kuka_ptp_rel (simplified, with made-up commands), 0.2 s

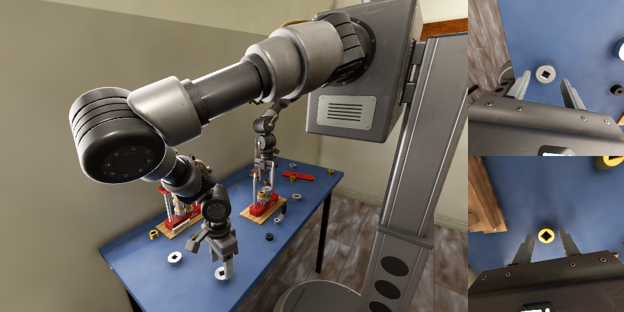R joints 74 13 -125 88 -51 -14 69, 451 -142 25, 0 0 -100, -100 -10 0, 49. L joints 62 66 -121 121 -41 -36 27, 253 401 48, 0 0 -100, 97 -24 0, 61. Torso joints 852. Base. Camera -82 706 553, 61 -70 -37, -76 -64 -5

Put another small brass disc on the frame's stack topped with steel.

R: PTP_REL {A1 -1.04, A2 0.12, A3 0.94, A4 -1.13, A5 -0.45, A6 -0.24, A7 -0.66}
L: PTP_REL {A1 -0.03, A2 0.02, A3 0.00, A4 -0.07, A5 0.07, A6 0.06, A7 -0.10}
